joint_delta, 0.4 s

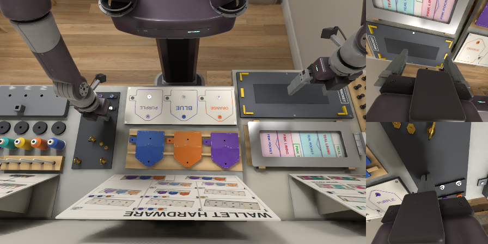R joints 11 33 26 103 0 18 -4, 411 -253 22, 0 0 -100, -13 -99 0, 2. L joints 35 21 12 103 0 44 -35, 379 412 177, 0 0 -100, 0 -100 0, 94. Torso joints 747. Base. Camera 654 41 682, -32 -1 -95, -1 100 0

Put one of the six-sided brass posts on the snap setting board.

R466443488537499532535498 L501500500500500500499500 B500500500
